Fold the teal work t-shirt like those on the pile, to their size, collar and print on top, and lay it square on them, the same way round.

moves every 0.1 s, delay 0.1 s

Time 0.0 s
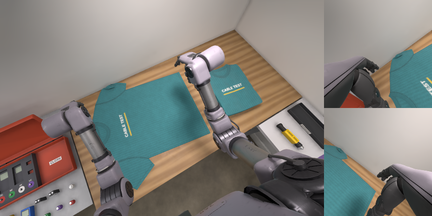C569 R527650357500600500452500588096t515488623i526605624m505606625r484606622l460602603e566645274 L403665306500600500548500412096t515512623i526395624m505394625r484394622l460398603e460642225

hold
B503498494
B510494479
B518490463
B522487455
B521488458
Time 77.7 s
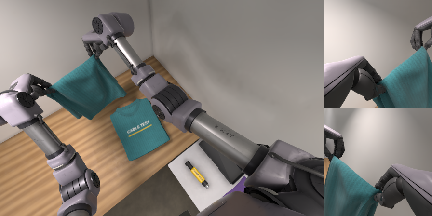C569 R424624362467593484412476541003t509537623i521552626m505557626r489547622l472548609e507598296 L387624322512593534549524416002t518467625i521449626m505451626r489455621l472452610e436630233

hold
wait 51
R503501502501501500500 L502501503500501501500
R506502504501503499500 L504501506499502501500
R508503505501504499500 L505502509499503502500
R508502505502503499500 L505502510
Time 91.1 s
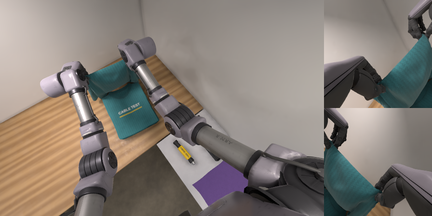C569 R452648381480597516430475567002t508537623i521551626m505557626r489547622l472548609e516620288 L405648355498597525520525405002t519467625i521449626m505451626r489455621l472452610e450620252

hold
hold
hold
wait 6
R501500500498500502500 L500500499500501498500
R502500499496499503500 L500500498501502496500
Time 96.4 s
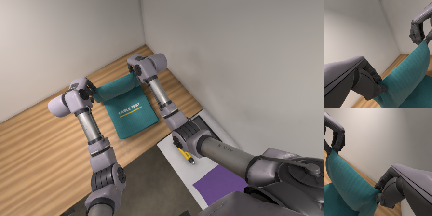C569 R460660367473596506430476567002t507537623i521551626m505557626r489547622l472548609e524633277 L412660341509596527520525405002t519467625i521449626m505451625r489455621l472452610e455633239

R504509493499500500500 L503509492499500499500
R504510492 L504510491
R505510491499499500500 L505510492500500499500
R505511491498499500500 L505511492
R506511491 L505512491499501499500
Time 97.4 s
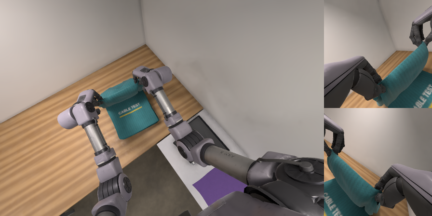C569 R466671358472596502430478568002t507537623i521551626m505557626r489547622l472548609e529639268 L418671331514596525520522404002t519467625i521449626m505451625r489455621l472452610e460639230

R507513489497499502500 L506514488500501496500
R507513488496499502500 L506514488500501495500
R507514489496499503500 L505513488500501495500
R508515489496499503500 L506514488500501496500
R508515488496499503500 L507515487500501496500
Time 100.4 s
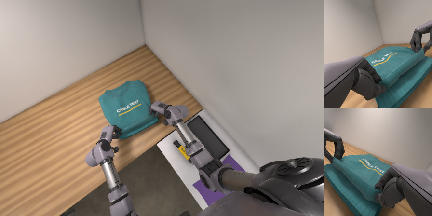C569 R484710324463592489429480568002t507537623i521551626m505557626r489547622l472548609e550651242 L436710298529592525520519404002t518467625i521449626m505451625r489455621l472452610e470651198

hold
hold
hold
hold
R500501499 L501501499
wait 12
R501500498499500500500t511533485i498480491m500489495r500503500l499503500 L501501498t501463482i498520490m500508495r500499499l499497500
R502500497t509512495i500503500m500503498r499515502l497515502 L502501497499500499500t499484494i500497500m500492500r499490501l497486502
R503500496498500499500t508485501i502522500m500516499r497529501l494528501 L503501496t497510499i502478500m500478501r497471503l494472501
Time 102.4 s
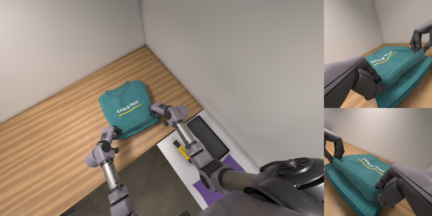C568 R484710324463592488429481568002t507537623i521551626m505557626r489548622l472549609e550651242 L436710297529592525520519404002t518467625i521449626m505451625r489455621l472451610e470651198

R502500496t507474502i503529500m500521500r497530499l494529499 L502500497498500500500t497522500i502475500m500470500r497470501l494471499
R501500497499500499500t505471501i503527497m500521500 L502500498498500500500t497527500i502478498m500474499
R501500498499500498500t501484500i501515498m500511500 L501499498498500500500t499516500i501486499m500486499r499491499
R501499497t500496499i500504499 L502500497498500499500t500504500m500496500r499494499
R501499497498500499500t499501500 L502500497i500498500m500501500
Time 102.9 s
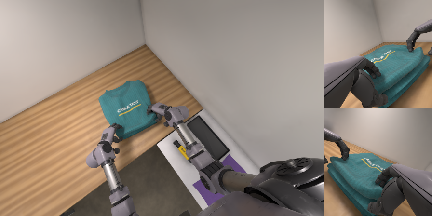C569 R486711322465593486429484569056t516511624i524582625m505582625r486581622l465582609e550651241 L437711295530593522520516403055t515489624i523421625m505418625r487423622l465419609e471651197

R502500497 L502500497498500500500
R502500498499499499500 L501499498498500500500
R502500497499500498500 L502499498
R501500497499500498500 L501500497498500500500
R501500496498500499500 L501500496
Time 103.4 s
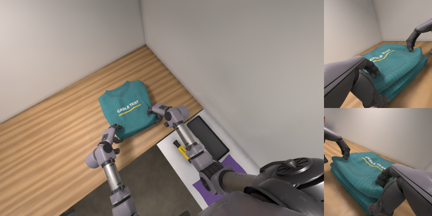C569 R487710320468593484429487569055t515512624i524582625m505582625r486582622l465582609e550651240 L438710294531593519520513403055t515488625i524419625m505418625r486419621l465418609e472651197

R502500497498500499500 L502500497498500499500
R502500497499500499500 L502500497498500499500
R501500497499500499500 L502500497498500500500
R501500497499500498500 L502500497498500500500
R502499497m500499500 L502499497
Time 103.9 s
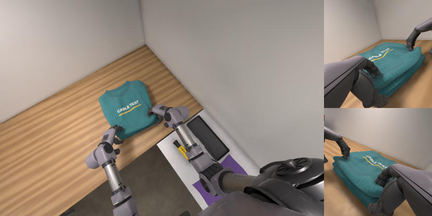C569 R487710318469593481428490569055t515512624i524582625m505582625r486582622l465582609e550651239 L439710292531594516520510403055t515488625i524419625m505418625r486419621l465418609e473651197

R501496498 L501495498
R501491499499500500500 L500491499
R502486501 L498486500
R503481503 L496482500
R504478506 L493479499
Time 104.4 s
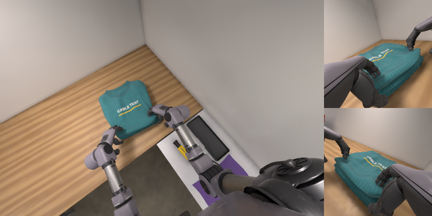C569 R488707317471594480428492569055t515512624i524582625m505582625r486582622l465582609e550651238 L439707291531594515520509402055t515488625i524419625m505418625r486419621l465418609e475651196

R505476509 L490476500
R505476512 L487476502
R504479514 L486479504
R503484513 L487483505
R502488512 L489488504
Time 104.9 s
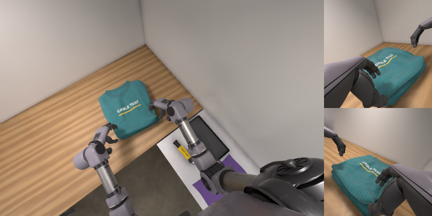C569 R491695322471594480428492569055t515512624i524582625m505581625r486582622l465582609e552651241 L434695291531594515520509402055t515488625i524419625m505418625r486419621l465418609e471651196

R501493507 L493493502
L498498501
hold
hold
R500500500
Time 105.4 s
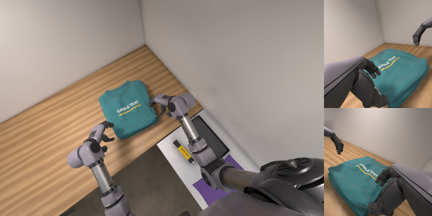C569 R491691326471594480428492569055t515512624i524582625m505581625r486582622l465582609e552651244 L431691292532594515520508402055t515488625i524419625m505418625r486419621l465418609e468651197

hold
B504500500
B514500500
B528500500
L498498503500500500500 B542500501
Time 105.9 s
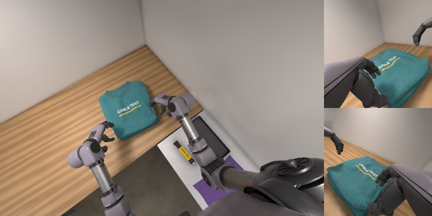C569 R493691324471594480428492569055t515512624i524582625m505581625r486582622l465582609e554650242 L432691291532594515520508402055t515488625i524419625m505418625r486419621l465418609e470650195

B552500501
B558500501
B559500501
B556500501
B550500500
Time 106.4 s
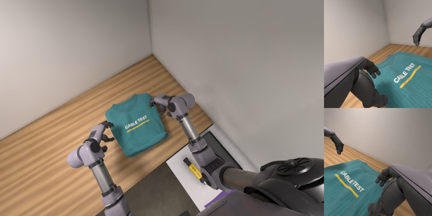C569 R492694324471594480428492569055t515512624i524582625m505581625r486582622l465582609e555654240 L431694291531594515521508403055t515488625i524419625m505418625r486419621l465418609e471654193

B541500500
B527500500
B512500500
hold
hold
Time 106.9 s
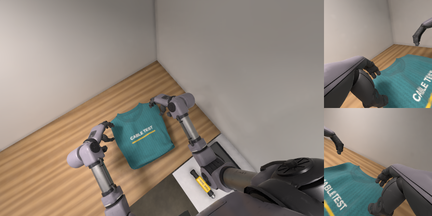C569 R492692325471594480428492568055t515512624i524582625m505581625r486582622l465582609e554652244 L432692291531594515521508403055t515488625i524419625m505418625r486419621l465418609e470652196

hold
hold
hold
hold
R500500500501497500500t500503500i500497500m500497500r500497500l501496500 L500501501500503501500t500497500i500503500m500502500r500503500l501504500
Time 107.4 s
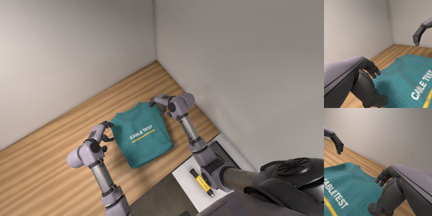C569 R492692325471594480428492568055t515512624i524582625m505581625r486582622l465582609e553652244 L432692291531594515521508403055t515488625i524419625m505418625r486419621l465418609e470652197

R499501501502494500500t500505500i500495500m500495500r500495500l501495500 L500502502501506502500t500495500i500505500m500505500r500505500l501505500
R499501502503491499500t500502500i500499500m500499500 L500503502501509502500
R499501502503490499500t501510499i500496500m500498499 L500504502501510503500t500492499i500504500m500502500
R499501502503490499500t500501500i500499500m500499500 L500504503501511503500t500499500i500501500
R499502501503489499500t500503500i500498500m500498500 L502504503501511503500t500496499i500503500m500502500
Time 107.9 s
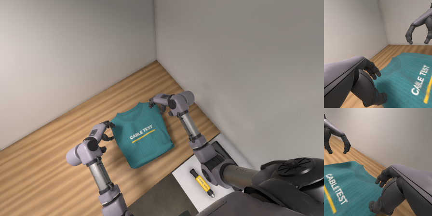C569 R491693325475595480419490557044t515519624i523577625m505578625r487577622l466577609e554652247 L432694292529595512507510401043t515481624i523424625m505423625r487423621l466423609e467652198

R498501502504487500500t500498500 L501504503501512504500t500502500i500499500m500501500
R499501502504486500500 L501505503501513504500i500499500
R499502502504486499500 L501505504502515504500
R498502502504486499500 L500505504502515504500
R498502502504485499500 L500506503501515504500
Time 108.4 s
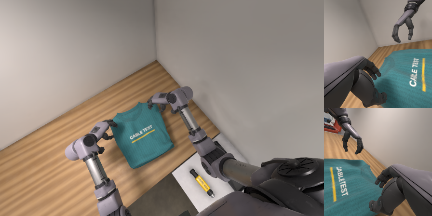C569 R491694326481596482407488535044t515518624i523577625m505577625r487577622l466577609e554651254 L432696294525597508481512403044t515482624i523424625m505424625r487423621l466423609e462651202

R499501502505484499500 L501506504501515504500
R499502502505484499500 L502505504502516504500
R498502502504484499500 L502505504502516504500
R498502501504484499500 L501506504501516504500
R498502502505484499500 L501506504501516505500
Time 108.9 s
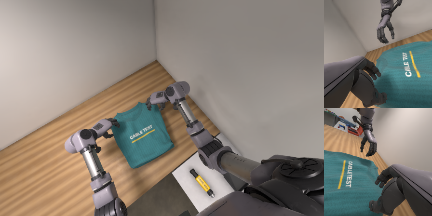C569 R490695327487598485401488505044t515518624i523576625m505577625r487577622l466577609e552649261 L433700295519598504453512413044t515482624i523424625m505424625r487423621l466423609e457649209

R498502502505485499500 L502506503502516505500
R499501501504486499500 L502505503502515504500
R499502501504486499500 L501505503501514504500
R498501502504486499500 L501505503501514504500
R499502501504487499500 L501505503501513504500
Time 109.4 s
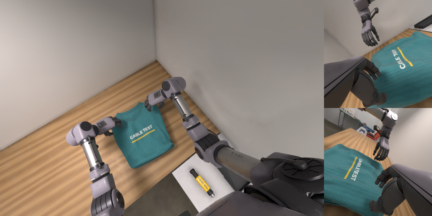C569 R490696329492599491403490476044t515518624i523576625m505577625r487577622l466577609e547646267 L433703297511599502429509430044t515482624i523424625m505424625r487423621l466423609e454646216

R499502501504488499500 L501504502501512503500
R499502501503489499500 L501504503501511503500
R498500501503490499500 L501504502501510503500
R499501501502491499500 L501503502501509502500
R500501500502493499500 L500503501500507502500
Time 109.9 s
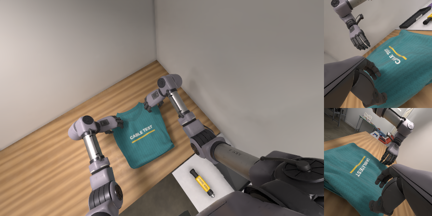C569 R489697329495600496410494456044t515518624i523576625m505577625r487577622l466577609e543644271 L434705299506600503416506447044t515482624i523424625m505424625r487423621l466423609e453643223

R500500501501496500500 L500501502500504501500
R500500500
R500500500500500500500 L500500499500500500500
R500500500
L500501500
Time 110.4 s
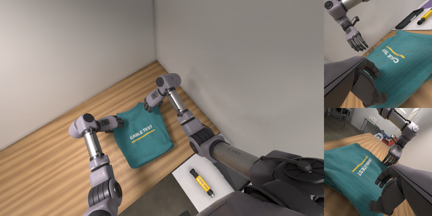C569 R489697329496600497413495451044t515518624i523576625m505577625r487577622l466577609e542643273 L433706299505600502413505451044t515482624i523424625m505424625r487423621l466423609e453641225

L501504500
L501508500
L501511500
L500512500500500501500
L500512500
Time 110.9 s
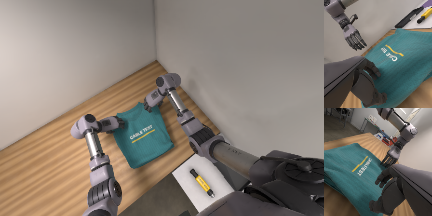C569 R489697330496600497413495451044t515518624i523576625m505577625r487577622l466577609e542643273 L434709299505600502413505451044t515482624i523424625m505424625r487423621l466423609e452641226

L501510501
hold
hold
hold
hold
L500501500
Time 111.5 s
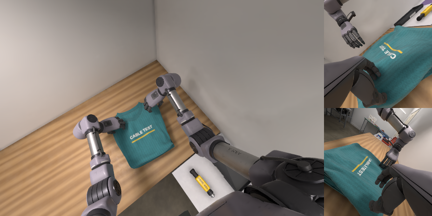C569 R489697329496600497413495451044t515518624i523576625m505577625r487577622l466577609e542643273 L434713299504600502413505451044t515482624i523424625m505424625r487423621l466423609e452640227

hold
L500501500
L500501500
L500502500
L500502500
L500502500
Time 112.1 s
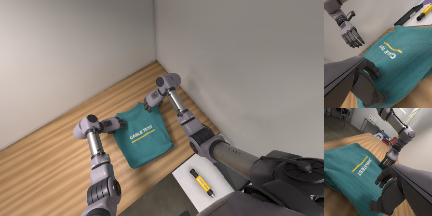C569 R489697330496600497413495451044t515518624i523576625m505577625r487577622l466577609e542643273 L434713299504600502413505451044t515482624i523424625m505424625r487423621l466423609e452640227

L500502500
hold
Lm500499501
L500502500
Lt499501501
hold
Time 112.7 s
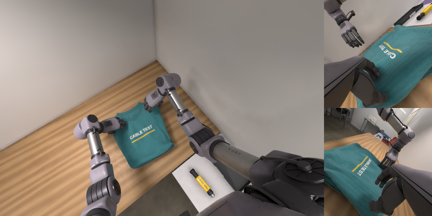C569 R489697330496600497413495451044t515518624i523576625m505577625r487577622l466577609e542643273 L434714299504600502413505451044t515482624i523424625m505424625r487423621l466423609e451640227

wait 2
Li500500501
hold
Lt500500499
hold
Lm500498500
L501502500501500500500t501499500
L500503499502500497500i500499499
L499503499503500495500
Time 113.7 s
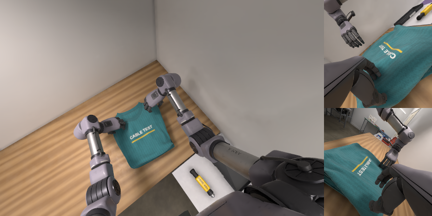C569 R489697330495600497413495451044t515518624i523576625m505577625r487577622l466577609e542643273 L434714299505600503413506451044t515483624i523424626m505423625r487423621l466423609e451640227

L499503499503500494500
L500503499503500494500
Lm500500501
hold
hold
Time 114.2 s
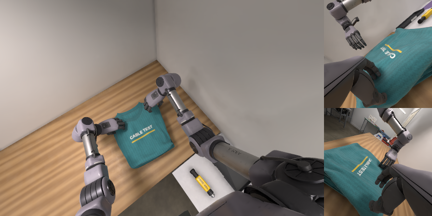C569 R489697330495600497413495451044t515518624i523576625m505577625r487577622l466577609e542643273 L434715299513599508414515452045t515483624i523423625m505423626r487423621l466423609e447639227

L501502500
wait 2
Lt499500500i500501501m500501500
Lt500498500m500503499r500502500l501503500
L503502501t500495500i500505500m500506499r500505500l501505500
L504502501i499506500l501505500
L504501501t500499500i499506500m500505500r500505500l501505500
L505502502t500499500i499506500m500505500r500504500l501505500
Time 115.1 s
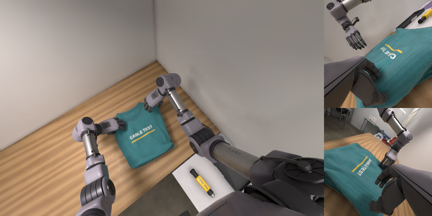C569 R489697329495600497413495451044t515518624i523576625m505577625r487577622l466577609e542643273 L434715299513599508414515452042t515483624i523426626m505426625r487427621l467427609e447639227

L505502502t500499500i499507499m500505500r500504500l501505500
L505501502t500498500i499507499m500505500r500504500l501505500
L505502502t500498500i499507500m500505500r500504500l501505500
L505502502m500505500r500504500l501504500
L505502502t500497500i499506500m500505500r500504500l501504500
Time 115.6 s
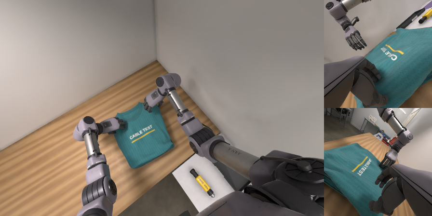C569 R489697329495600497413495451044t515518624i523576625m505577625r487577622l466577609e542643273 L435714300513599508414515452040t515488625i522434626m505433625r487434621l468435609e448639227

L505502502i499508499m500505500r500504500l501504500
L506501502i499508499m500506500r500504500l501504500
L506501502t500495500i499507500m500506500r500504500l501505500
L506502502i499506500m500506500r500504500l501505500
L506502502t500495500i499507499m500506499r500504500l501505500
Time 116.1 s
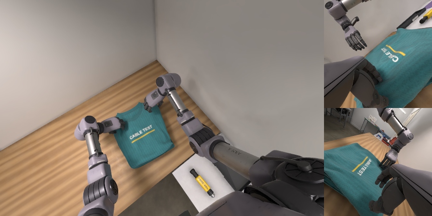C569 R489697329495600497413495451044t515518624i523576625m505577625r487577622l466577609e542643273 L437714301513599507414515452036t515492625i521442626m505440626r488440621l470442609e449639227

L506502502i499508499m500507499r500504500l501505500
L506502502i499507499m500506500r500505500l501505500
Li499506499m500506500r500505500l501505500
L503502500m500506499r500505500l501504500
Lt500490500i500501500m500502499r500505500
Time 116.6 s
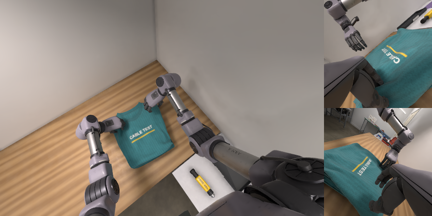C569 R489697330495600497413495451044t515518624i523576625m505577625r487577622l466577609e542643273 L438713302512599507414514452029t515493624i521451625m505447626r489447622l471449609e450639228

L502502500t501474497i499508497m500505497r500505500
Lt503459491i499516492m500509495
Lt505452485i498520489m500514493
Lt504461486m500512495
Lt504463486i499517491m500510496
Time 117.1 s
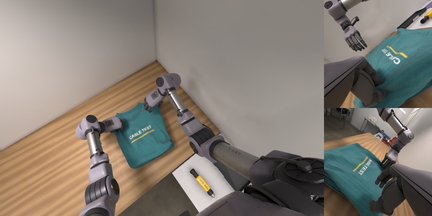C569 R489697330495600497413495451044t515518624i523576625m505577625r487577622l466577609e542643273 L438713302513599507414515452006t515476623i520457623m505454623r489453622l472452609e450639228

Lt504462485
Lt504462485
Lt504461484
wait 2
L503500500
L505497501
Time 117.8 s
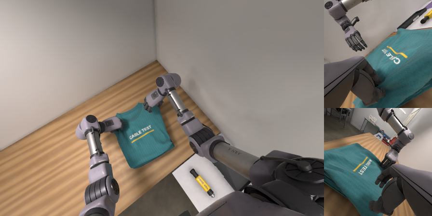C569 R489697330495600497413495451044t515518624i523576625m505577625r487577622l466577609e542643273 L438713302513599508414515452005t515474624i520456624m505454625r489453622l472452609e450639228

L507495502m500510494
L506492503
L506490504t504462484
L507489504
L508489504
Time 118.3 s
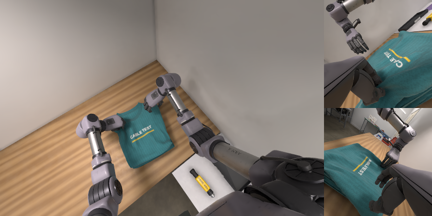C569 R489697330496600497413495451044t515518624i523576625m505577625r487577622l466577609e542643273 L441709303513599508414515452004t515473624i520455624m505454625r489453622l472452609e453640227

L507489504
L506489504
L506489504
L505491503
L504493502
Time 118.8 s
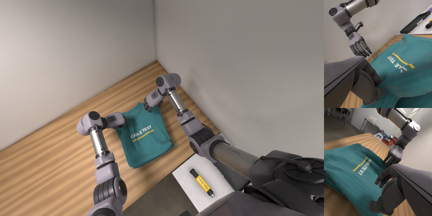C569 R489697330496600497413495451044t515518624i523576625m505577625r487577622l466577609e542643273 L445703305513599508414515452004t515473624i520454624m505454625r489453622l472452609e457641227

L502496501
hold
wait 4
L500499500
Re500505499 Le502506499
R500499500e500510499 L501499500e503511498
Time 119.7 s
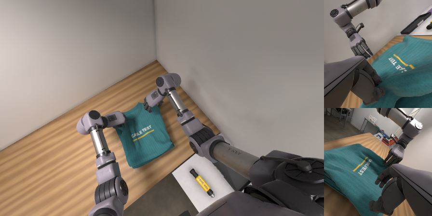C569 R489697330496600497413495451044t515518624i523576625m505577625r487577622l466577609e542643273 L445702305513599508414515452004t515473624i520454624m505454625r489453622l472452609e458641227

Re500514499 Le503515498
Re500516499 Le503517499
Re499518500 Le502519499
R500500500e499518500 Le502519500
Re499518501 Le502518500
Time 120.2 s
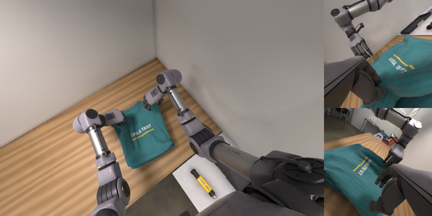C569 R488688327495600498412495452044t515518624i523576625m505577625r487577622l466577609e541642269 L445693303513599508413515453004t515473624i520454624m505454625r489453622l472452609e458641224

R500500500e499515501 L500500500e501515500
Re499511501 Le500512500
R500501500 L500501500
hold
hold
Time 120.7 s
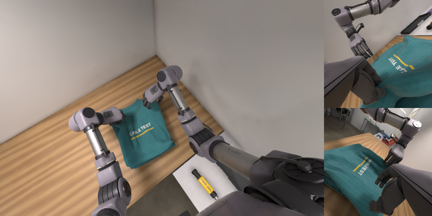C568 R486682327495600498413495452044t515518624i523576625m505577625r487577622l466577609e538642270 L442686304513599508413515452004t515473624i520454624m505454625r489453622l472452609e456641225

hold
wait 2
L499500500502500497500
L499499500503500495500
L498499499504500493500
L499499500504500491500
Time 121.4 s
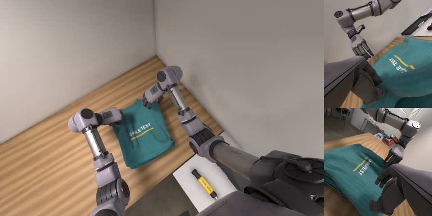C568 R486682327495600497413495452044t515518624i523576625m505577625r487577622l466577609e538642270 L442687304517598510414520453004t515473624i520454624m505454625r489453622l472452609e455641224

L499499500505500490500
L498498500506500489500
L498498499506500489500t504463484
L499499499506500488500
L499499499507500488500
